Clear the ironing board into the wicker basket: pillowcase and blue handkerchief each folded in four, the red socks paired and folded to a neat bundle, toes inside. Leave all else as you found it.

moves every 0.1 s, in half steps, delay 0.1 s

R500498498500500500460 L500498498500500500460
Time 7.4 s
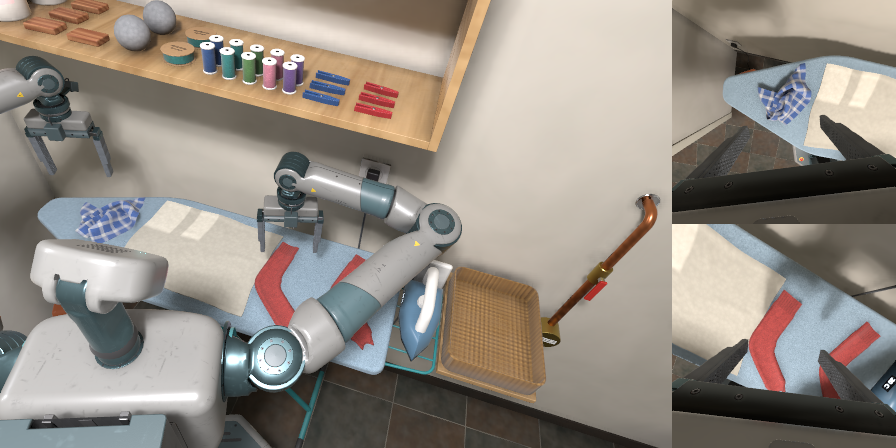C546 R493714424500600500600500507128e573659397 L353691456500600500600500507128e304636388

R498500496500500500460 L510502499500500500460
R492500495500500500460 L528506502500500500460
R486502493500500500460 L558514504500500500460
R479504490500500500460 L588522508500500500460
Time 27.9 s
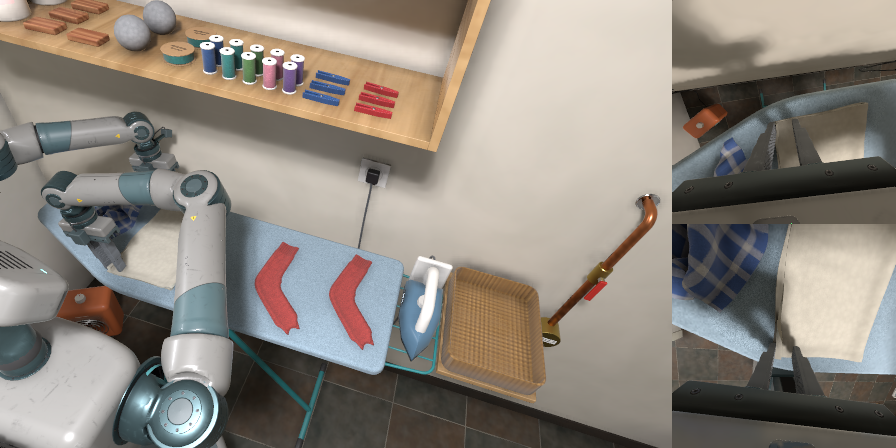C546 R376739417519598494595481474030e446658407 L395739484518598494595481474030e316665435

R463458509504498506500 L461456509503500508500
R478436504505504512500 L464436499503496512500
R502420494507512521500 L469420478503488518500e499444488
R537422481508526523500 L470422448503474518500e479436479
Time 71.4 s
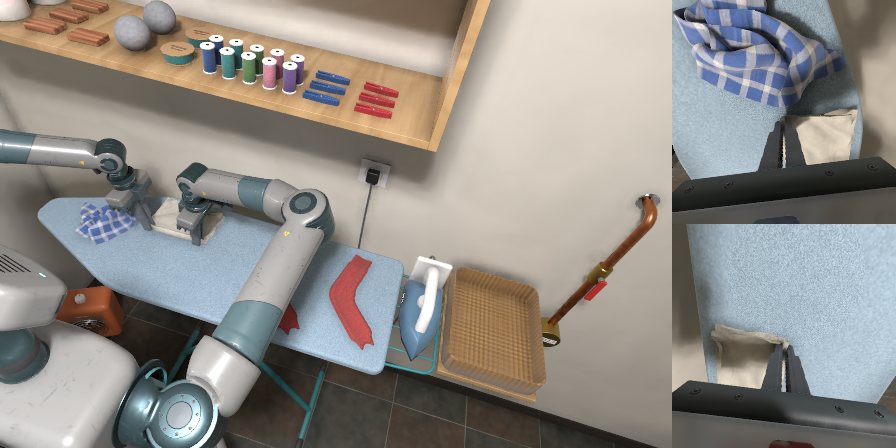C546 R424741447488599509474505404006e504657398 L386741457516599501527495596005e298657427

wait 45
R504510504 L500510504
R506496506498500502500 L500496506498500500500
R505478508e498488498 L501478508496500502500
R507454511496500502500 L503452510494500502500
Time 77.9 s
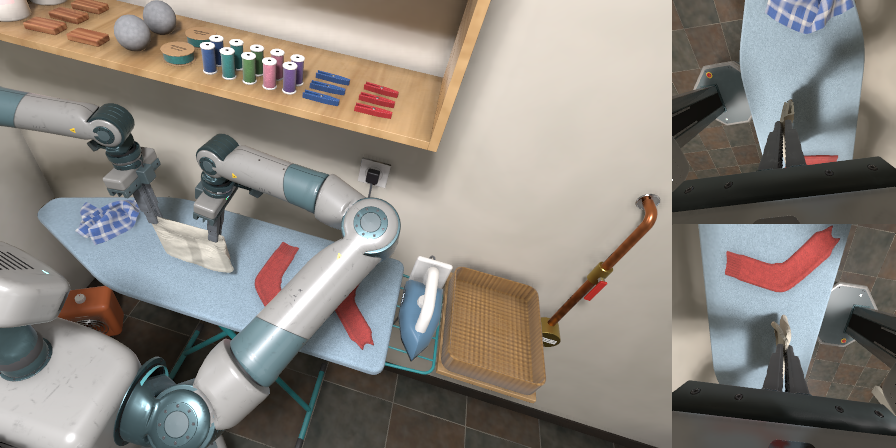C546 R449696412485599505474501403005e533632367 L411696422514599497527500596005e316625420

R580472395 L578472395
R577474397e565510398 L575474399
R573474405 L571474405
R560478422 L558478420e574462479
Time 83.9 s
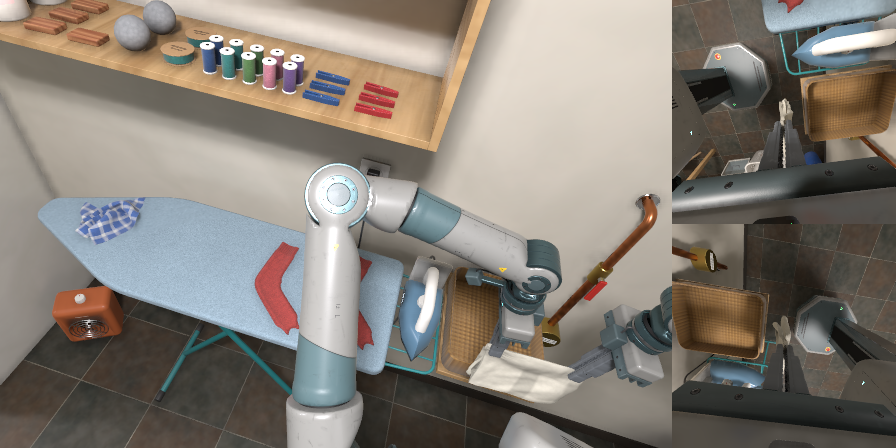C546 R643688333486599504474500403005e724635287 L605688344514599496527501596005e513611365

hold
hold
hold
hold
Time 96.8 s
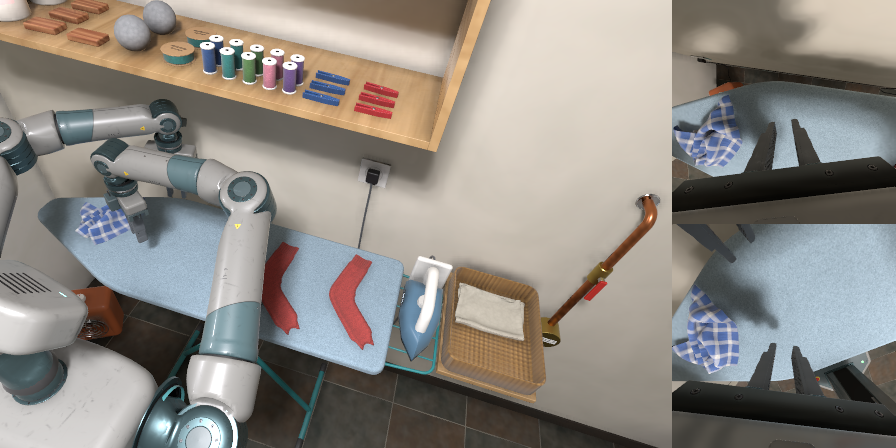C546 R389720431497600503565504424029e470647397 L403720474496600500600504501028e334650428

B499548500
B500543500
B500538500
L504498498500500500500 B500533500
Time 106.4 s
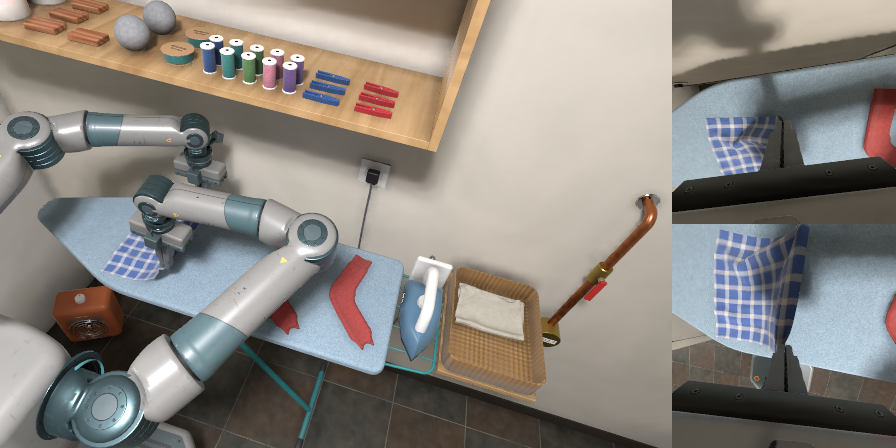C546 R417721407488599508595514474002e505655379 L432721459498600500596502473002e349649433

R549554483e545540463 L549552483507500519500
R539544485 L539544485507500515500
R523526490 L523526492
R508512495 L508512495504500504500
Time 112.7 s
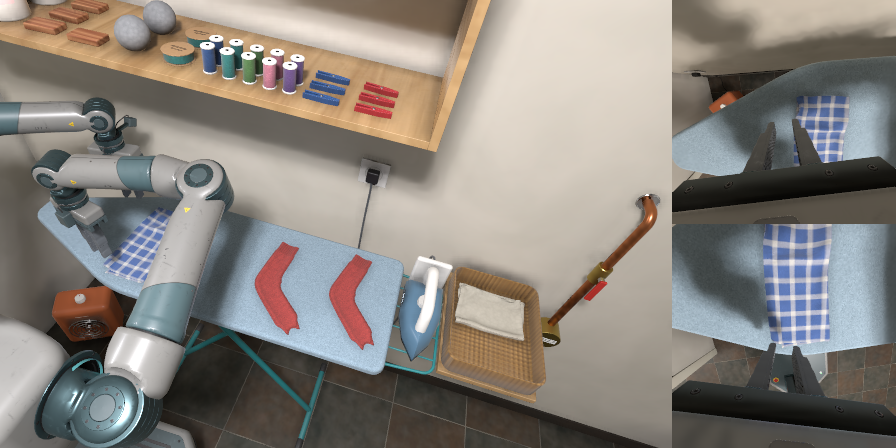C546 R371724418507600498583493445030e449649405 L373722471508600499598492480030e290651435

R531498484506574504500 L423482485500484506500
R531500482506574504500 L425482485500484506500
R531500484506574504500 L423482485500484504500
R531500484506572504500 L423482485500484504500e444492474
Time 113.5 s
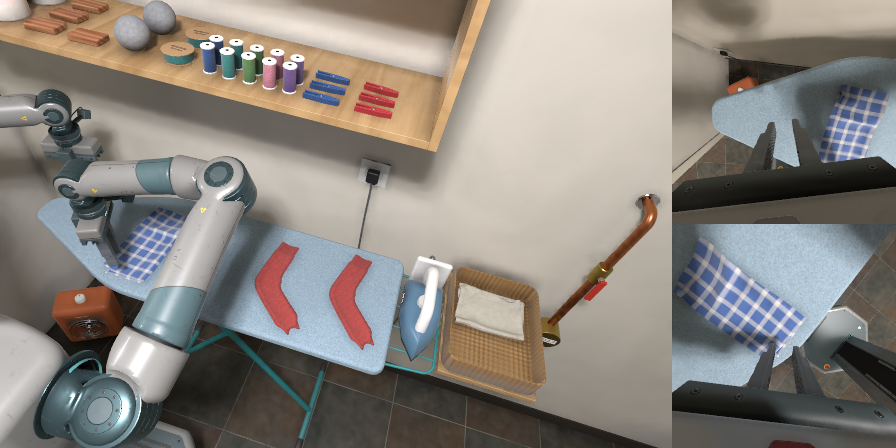C546 R381724414502600501514501401030e462641400 L346717467503600500600497499030e270648426

R523498486506558502500 L439484490500488504500
R519500489504544502500 L455488491500490504500
R513500493502526502500 L474492492
hold
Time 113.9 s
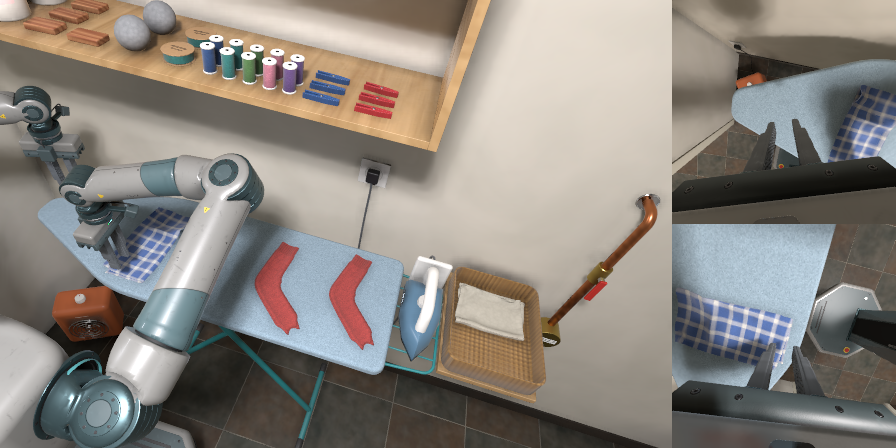C546 R385724412501600504481504402030e466637396 L336715466501600500600499506030e262648421

hold
L498498498
R500498498
hold
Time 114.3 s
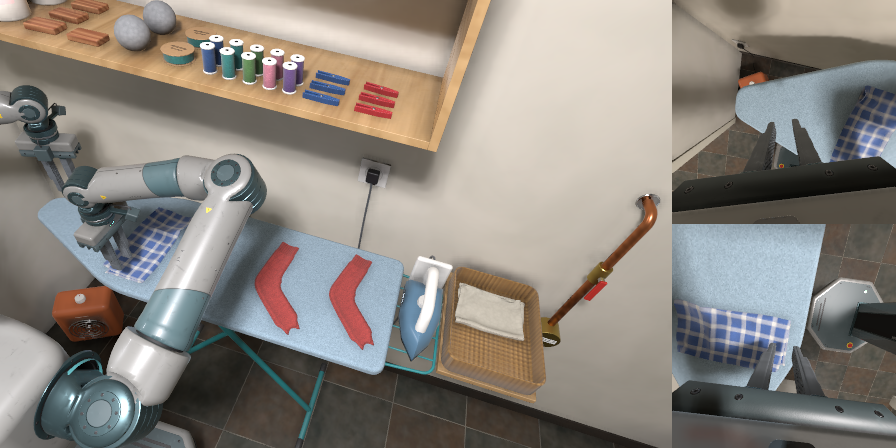C546 R386725412501600504473504404030e467637396 L334715465500600500600500508030e261648421

hold
R498512500500500500503
R494528500
R488548501
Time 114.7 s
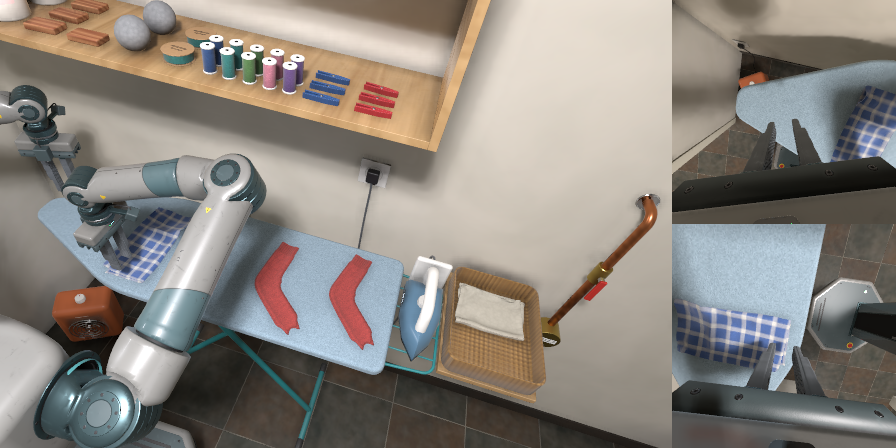C546 R386725412501600504473504404033e467637396 L334715465500600500600500508030e261648421

R484560503
R486560501
R490552501
R494542500
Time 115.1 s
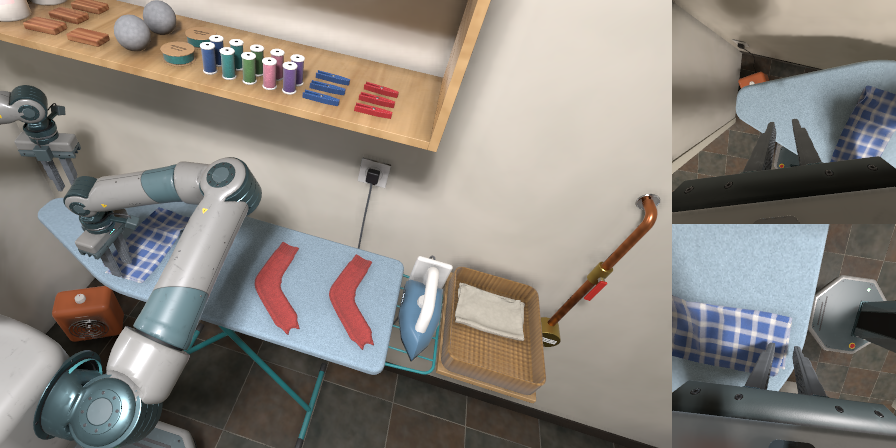C546 R383734412501600504473504404033e463642400 L334715465500600500600500508030e261648421

R498536498
R500530498e493516508
R500528496
R502518498
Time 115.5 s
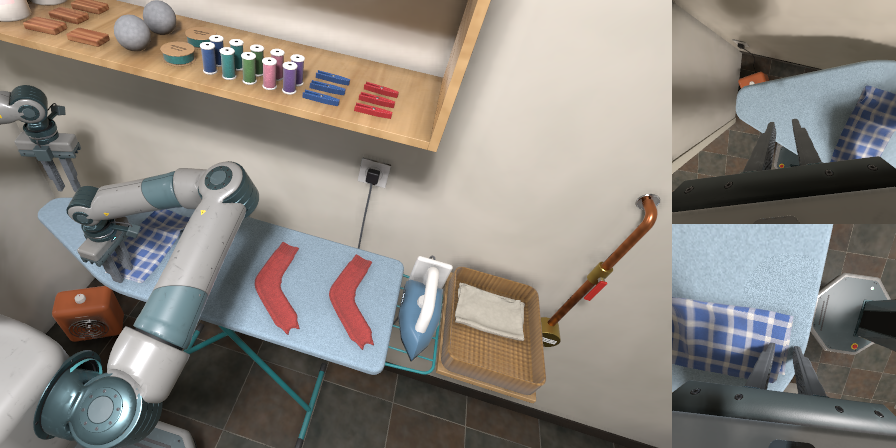C546 R382741413501600504473504404033e462646402 L334715465500600500600500508030e261648421

hold
R502512502
R504512506500500500488
R505512510
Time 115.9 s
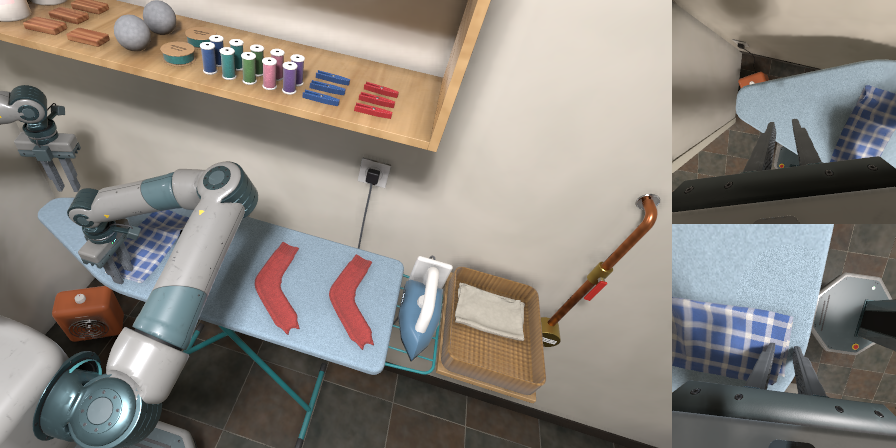C546 R382742413501600504473504404033e462646402 L334715465500600500600500508030e261648421

R507512515500500500482
R505512512
R505512510500500500494
R505512510500500500494
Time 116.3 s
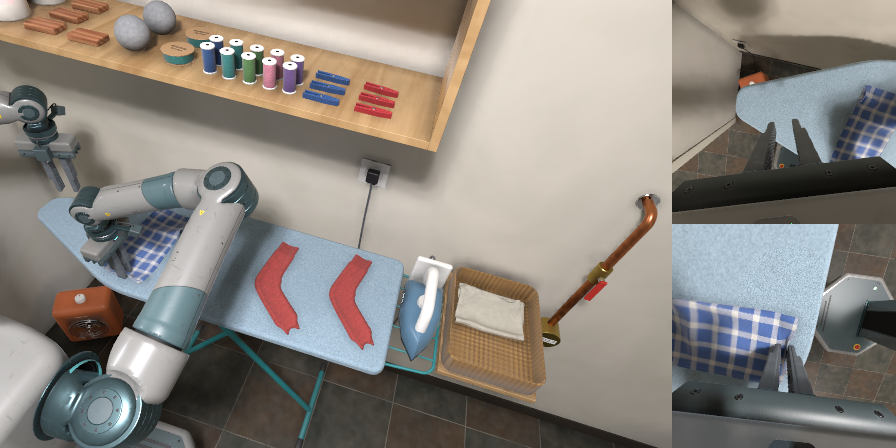C546 R383742414501600504473504404011e462647402 L334715465500600500600500508030e261648421

hold
hold
hold
R504514504502500500490
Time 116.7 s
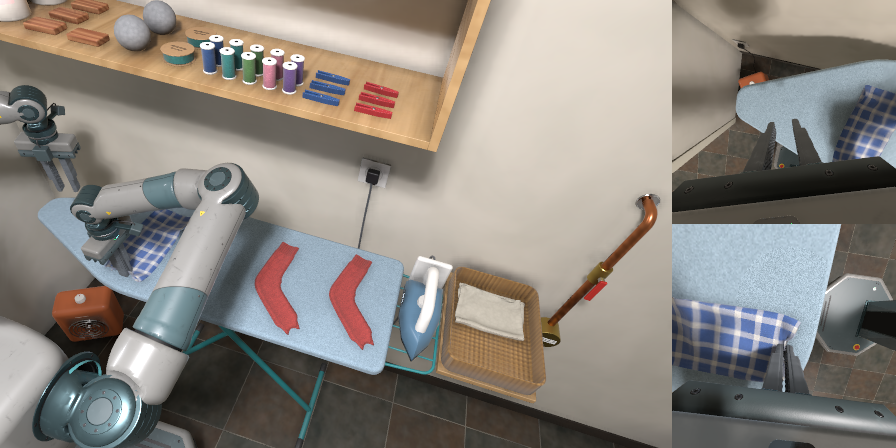C546 R383741415501600504473504404005e462647402 L334714465500600500600500508030e261648421

hold
hold
R502512502500500502500
R504500506498500502500
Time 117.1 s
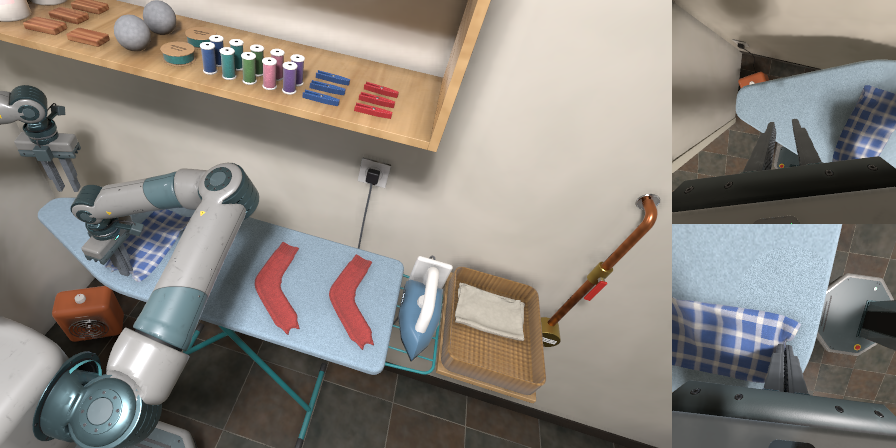C546 R383741415501600504473504404003e462647402 L334715465500600500600500508030e261648421

R503484510496500502500
R505464516496500502500
R507446521496500502500
R512434529496500502500
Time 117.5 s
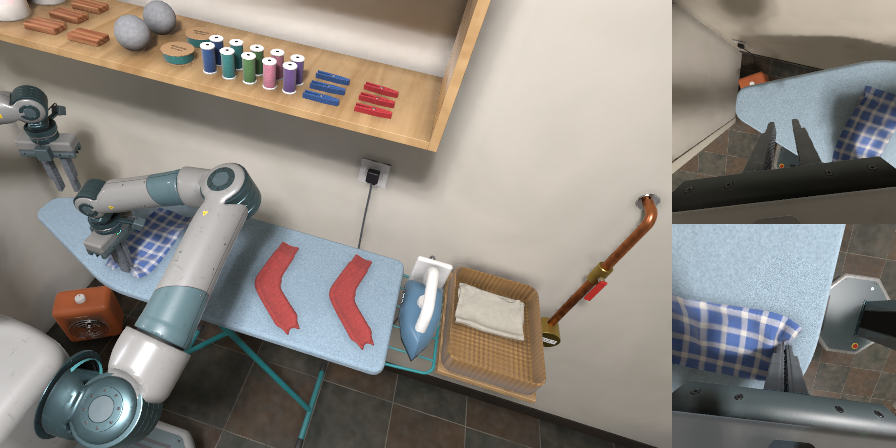C546 R384739418500600502473502404003e463647401 L334715466500600500600500508030e261648421

R513432537
R515440539
R512454533
R509472521
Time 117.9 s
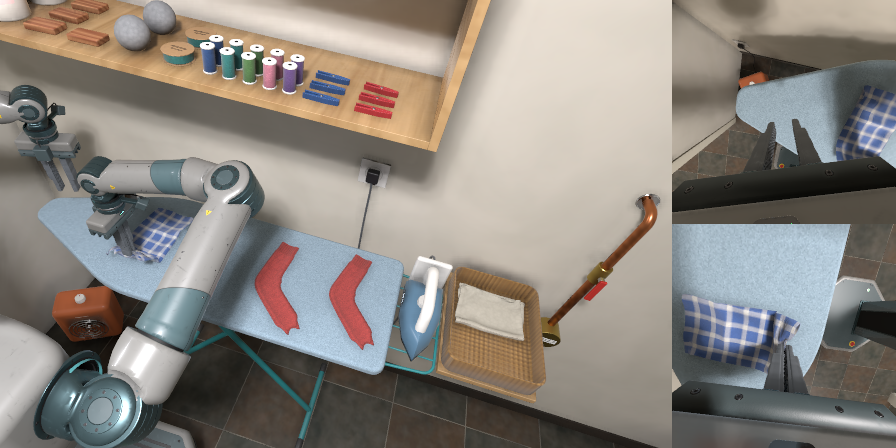C546 R386728424500600500473500404003e465644400 L334714465500600500600500508030e261648421

hold
hold
hold
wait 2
R505488510498500500500
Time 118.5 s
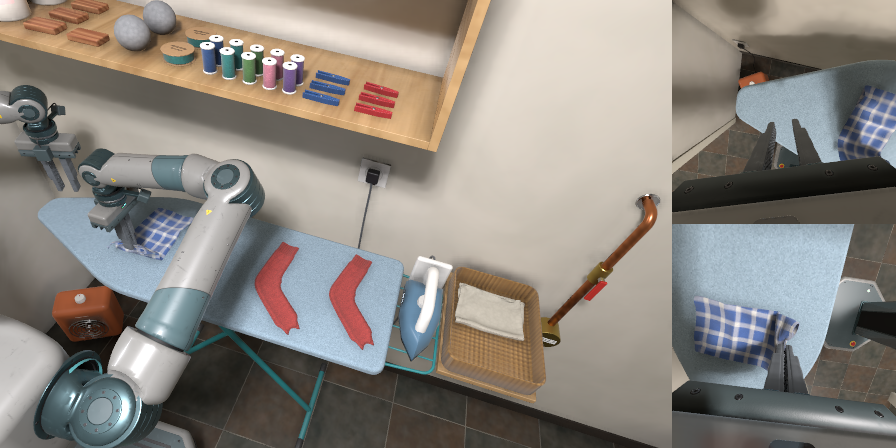C546 R386726426500600500473500404003e466642399 L334715465500600500600500508030e261648421

R510474525496500502500
R519456549494500504500
R525446568490500503500
R532454584488500503500e487512509
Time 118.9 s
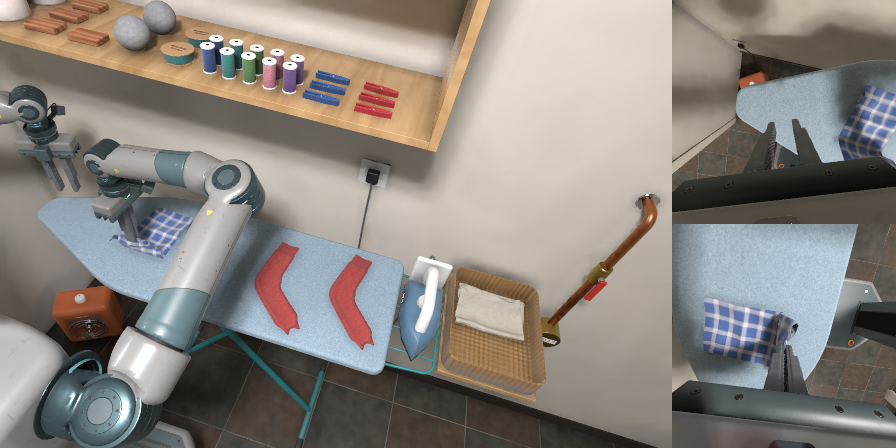C546 R388721431499600497473497404003e466642399 L334715465500600500600500508030e261648421

R533474595486500503500e475526518
R533504597486500505500e468542526
R534528593488500505500
R532548586488500505500
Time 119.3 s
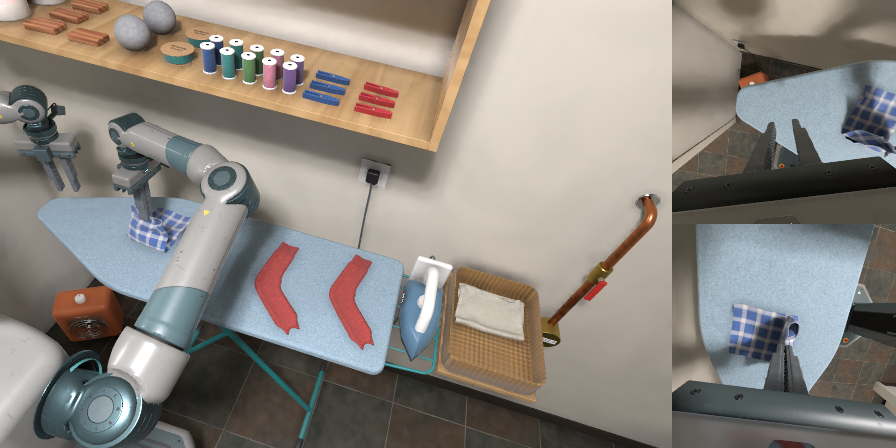C546 R393718447496599488474488404003e463646401 L334715465500600500600500508030e261648421

R530558580490500503500
R523558568492500501500
R518556553494500502500
R515554541
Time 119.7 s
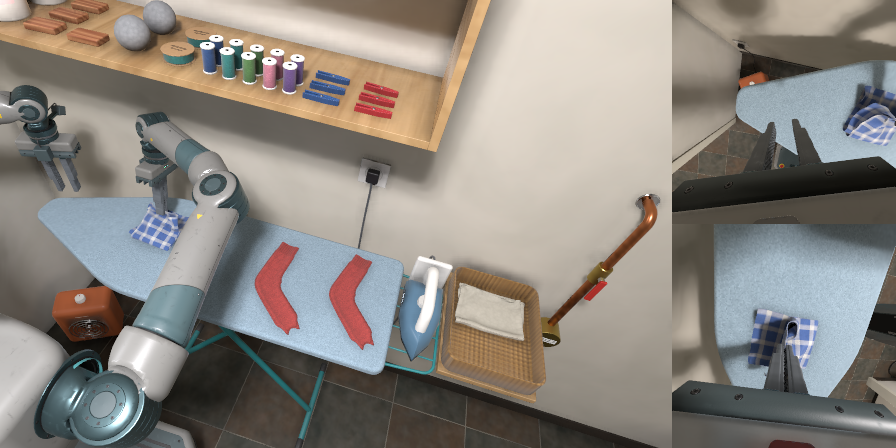C546 R397727461494598481474480405003e456656406 L334715465500600500600500508030e261648421

R512554531
R510550523
R507546517500500500527
R503530508
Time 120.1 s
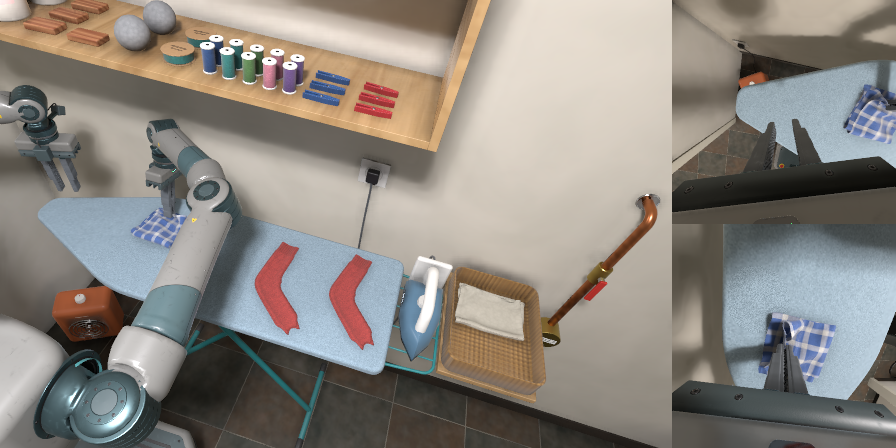C546 R399735466494598480474479406003e452664408 L334715465500600500600500508030e261648421

hold
hold
hold
hold
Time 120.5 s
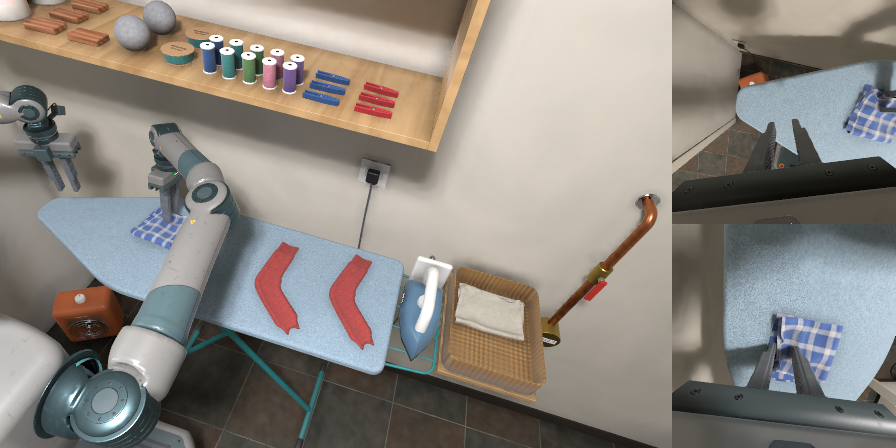C546 R399739467494598480474479406030e450667409 L334715465500600500600500508030e261648421

R502498498
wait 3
R505494510
R510490523
R514478535504500498500
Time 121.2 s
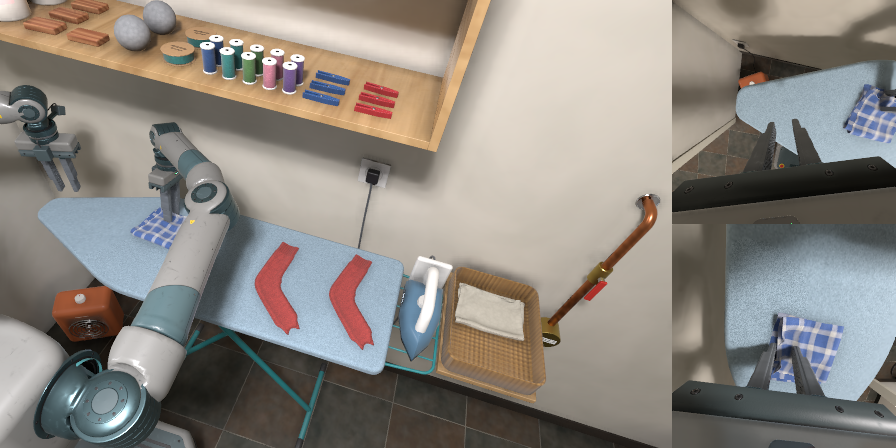C546 R400739469494598480474479406030e450667409 L334715465500600500600500508030e261648421

R513464537508500499500
R510442525514500495500
R504424504521500493503 L502496496
R492430467523500494500
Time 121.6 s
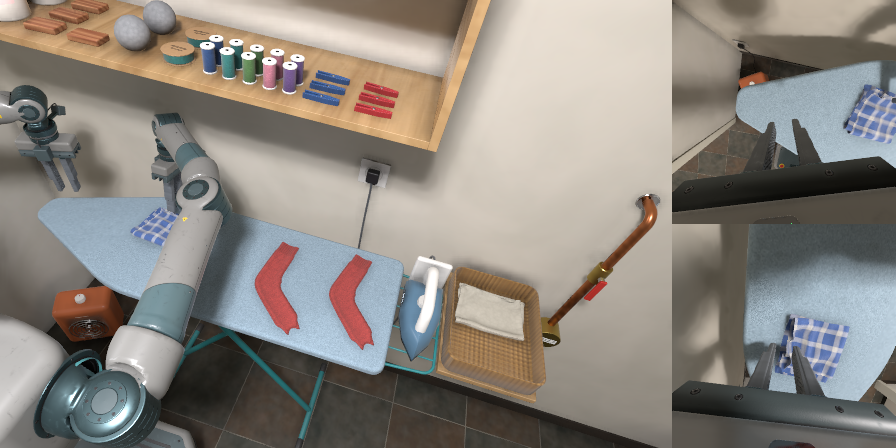C546 R401733474495599485474484405032e446665410 L334715465500600500600500508030e261648421

R481446434523500494500
R471470406518500495500e570438469
R463486393516500497500
R464496389512500497500
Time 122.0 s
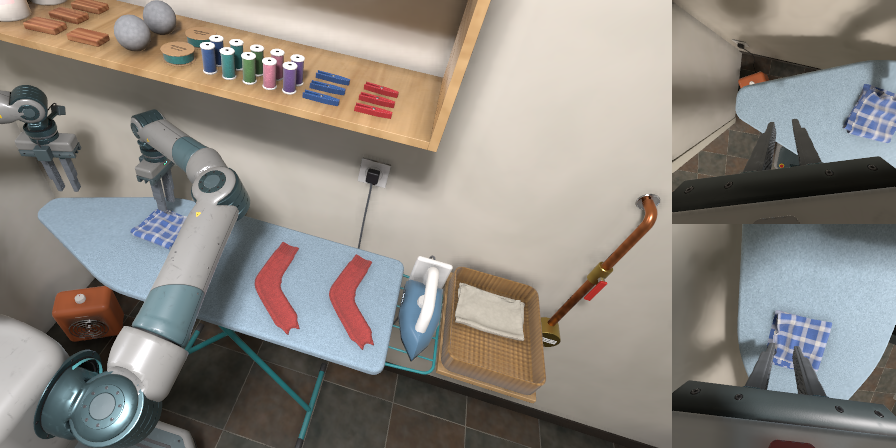C546 R398724464499600498473497404033e457653405 L334714465500600500600500508030e261648421

R463500393510500497500
R472502410508500499500
R479502432506500498500
R489500457
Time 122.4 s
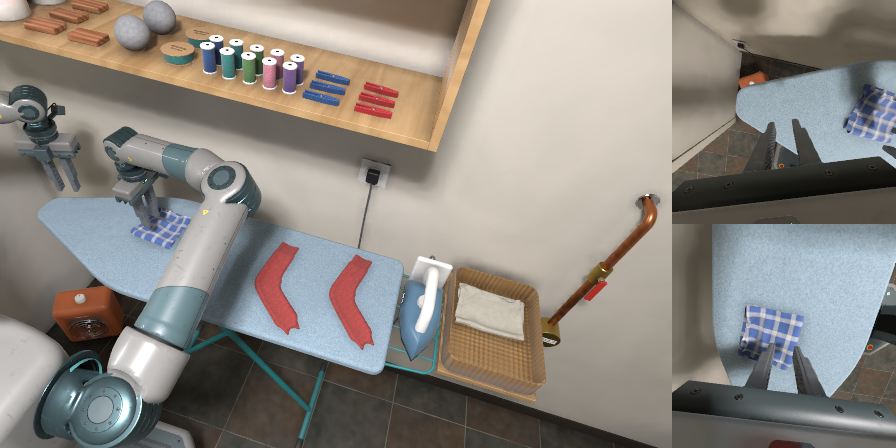C546 R392724448501600505473505404033e463645401 L334714465500600500600500508030e261648421

hold
hold
hold
hold
R500512496500502500503
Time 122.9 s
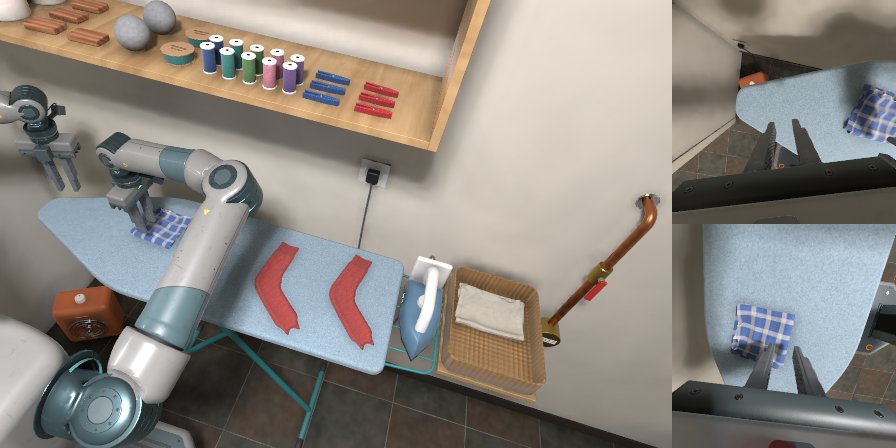C546 R391724444501600505473506404033e464644400 L334715465500600500600500508030e261648421

R500528496500504500500
R502550496500508500500
R502562498500510500500
R502560498
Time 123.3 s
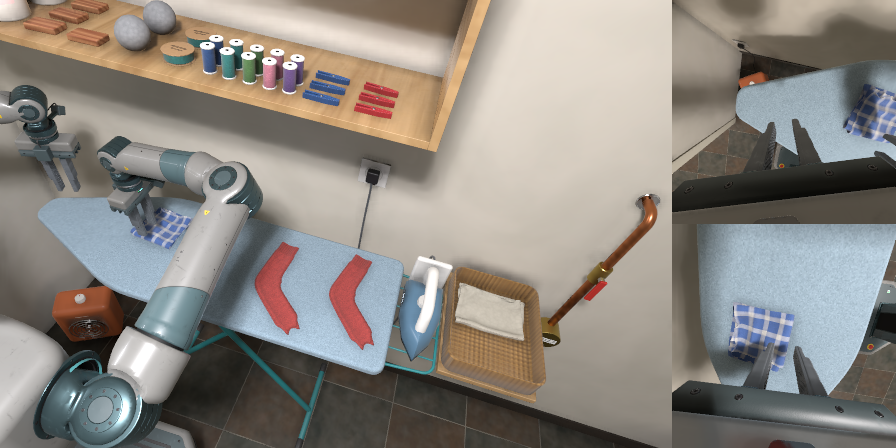C546 R391728444502600505471505404036e464646401 L334714465500600500600500508030e261648421

R502550498500506500500e495526510
R502540496
R502534496
R502530496
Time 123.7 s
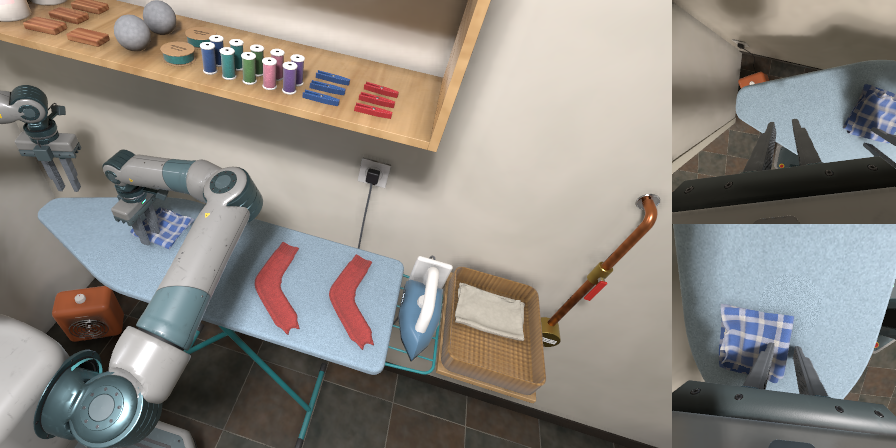C546 R392737444502600505468505405036e464650402 L334715465500600500600500508030e261648421

R502526498
R502518498
hold
R504512502
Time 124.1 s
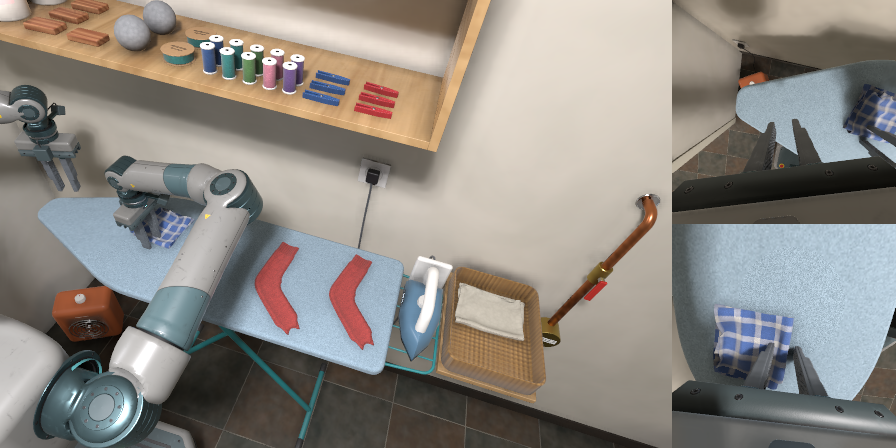C546 R392741444502600505467506406035e464652403 L334714465500600500600500508030e261648421

R505512508500500502488
R507512513
R505512510498500502487
R507512513498500500500
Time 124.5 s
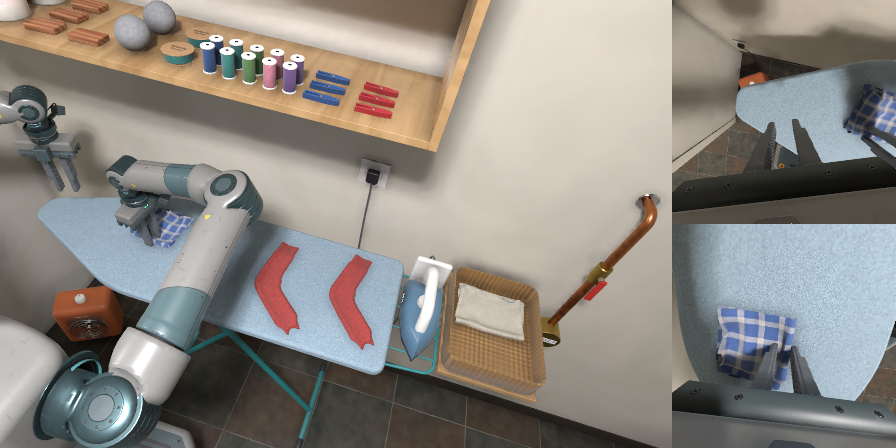C546 R392741445502600506467506406023e464652403 L334715465500600500600500508030e261648421

R507512511498500500493
R507512511500500500494
R507510509500500500495
R507494509498500500495
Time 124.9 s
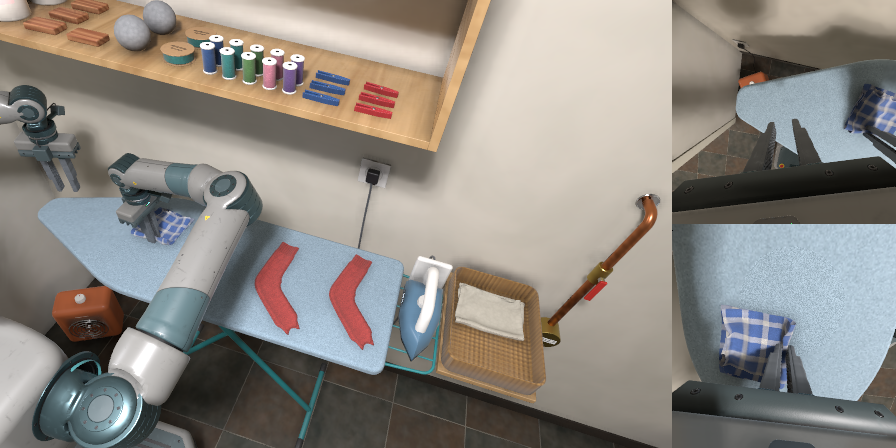C546 R392741447501600505467505406010e464653403 L334714465500600500600500508030e261648421

R507474509496500502500
R508446507496500502500
R510420501494500502500
R515406487494498502500
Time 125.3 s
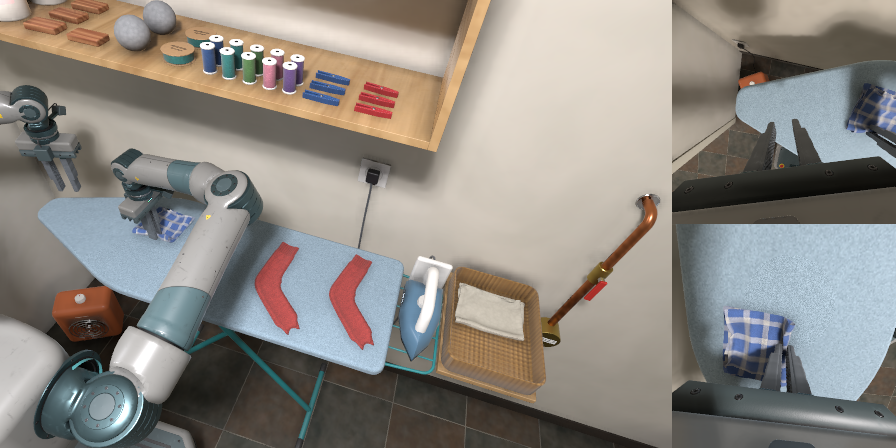C546 R393738449501600503467503406008e464652403 L334715465500600500600500508030e261648421

R522404469
R534404448498496502500e541444465
R545406429498496502500e555440454
R554406414498494500500 L508498497
